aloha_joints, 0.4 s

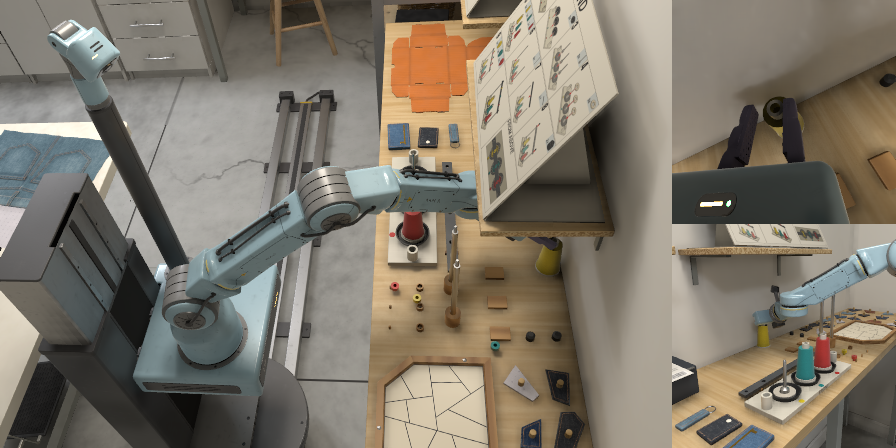R joints -8 47 18 76 -110 45 -86, 807 132 98, 85 -26 -46, -30 -95 0, 29. Torso joints 405. Base. Camera 538 -698 1169, -13 63 -77, 99 9 -10
[-0.132, 0.812, 0.309, 1.331, -1.912, 0.794, -1.501, 0.41, 0.405, 0.000, 0.000, 0.000]

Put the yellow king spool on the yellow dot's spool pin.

[-0.127, 0.810, 0.310, 1.336, -1.918, 0.782, -1.495, 0.01, 0.405, 0.000, 0.000, 0.000]
